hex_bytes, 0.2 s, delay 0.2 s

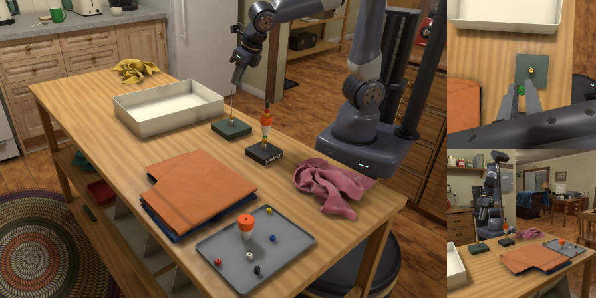R 44 405 1099, -31 93 21, 55 0 84, 14. Base. Camera 621, 0 52 85, 100 0 0

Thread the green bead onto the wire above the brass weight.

8168258158007F581FEA2800800800
